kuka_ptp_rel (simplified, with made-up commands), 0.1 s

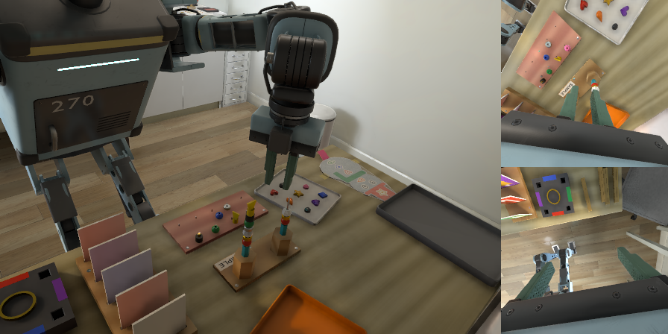R joints 37 117 23 124 128 -95 40, 341 -363 273, 0 0 -100, 0 -100 0, 110. L joints 137 21 -97 73 -77 92 -12, 605 123 159, 0 0 -100, 90 45 0, 23. Torso joints 321. Base. Camera 921 -275 507, -58 60 -55, 67 74 9

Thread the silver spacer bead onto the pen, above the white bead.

L: PTP_REL {A1 -0.08, A2 2.23, A3 -0.12, A4 6.48, A5 -0.37, A6 -1.10, A7 5.80}
